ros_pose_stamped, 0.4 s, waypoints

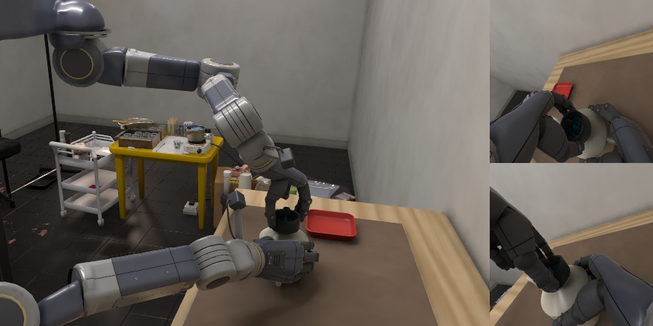R 554 91 924, -4 91 -42, 100 4 0, 93, tips 14 -7 124, 21 102 125, 4 101 126, -13 98 122, -28 96 107. L 553 99 984, 0 0 -100, -72 -70 0, 49, tips 14 -15 124, 24 -79 125, 6 -79 125, -10 -42 56, -22 -42 51. Base. Camera 579 -670 1388, -14 92 -36, 99 16 5
right_pose: {position: {x: 0.5541, y: 0.0915, z: 0.9240}, orientation: {x: -0.583, y: -0.609, z: -0.371, w: 0.389}}
right_gripper: {position: 0.0932}
right_thumb: {thumb_x: 0.0145, thumb_y: -0.0069, thumb_z: 0.1243}
right_index: {index_x: 0.0213, index_y: 0.1019, index_z: 0.1251}
right_middle: {middle_x: 0.0041, middle_y: 0.1006, middle_z: 0.1257}
right_ring: {ring_x: -0.0127, ring_y: 0.0983, ring_z: 0.1225}
right_little: {little_x: -0.0282, little_y: 0.0961, little_z: 0.1066}
left_pose: {position: {x: 0.5531, y: 0.0991, z: 0.9841}, orientation: {x: 0.921, y: -0.390, z: 0.000, w: 0.001}}
left_gripper: {position: 0.0491}
left_thumb: {thumb_x: 0.0143, thumb_y: -0.0148, thumb_z: 0.1242}
left_index: {index_x: 0.0245, index_y: -0.0793, index_z: 0.1253}
left_middle: {middle_x: 0.0058, middle_y: -0.0786, middle_z: 0.1249}
left_ring: {ring_x: -0.0098, ring_y: -0.0422, ring_z: 0.0562}
left_little: {little_x: -0.0220, little_y: -0.0417, little_z: 0.0510}
base: {forward: 0.0000, left: 0.0000, turn_left: 0.000}

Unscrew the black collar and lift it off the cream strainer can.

right_pose: {position: {x: 0.5540, y: 0.0924, z: 0.9238}, orientation: {x: -0.583, y: -0.608, z: -0.372, w: 0.389}}
right_gripper: {position: 0.0791}
right_thumb: {thumb_x: 0.0156, thumb_y: 0.0373, thumb_z: 0.1244}
right_index: {index_x: 0.0210, index_y: 0.0774, index_z: 0.1282}
right_middle: {middle_x: 0.0045, middle_y: 0.0832, middle_z: 0.1256}
right_ring: {ring_x: -0.0126, ring_y: 0.0945, ring_z: 0.1227}
left_pose: {position: {x: 0.5533, y: 0.0971, z: 0.9851}, orientation: {x: 0.999, y: 0.041, z: -0.002, w: -0.001}}
left_gripper: {position: 0.0343}
left_thumb: {thumb_x: 0.0179, thumb_y: -0.0394, thumb_z: 0.1193}
left_index: {index_x: 0.0229, index_y: -0.0666, index_z: 0.1238}
left_middle: {middle_x: 0.0058, middle_y: -0.0657, middle_z: 0.1220}
left_ring: {ring_x: -0.0098, ring_y: -0.0432, ring_z: 0.0562}
left_little: {little_x: -0.0216, little_y: -0.0417, little_z: 0.0509}
base: {forward: -0.0005, left: -0.0002, turn_left: 0.000}
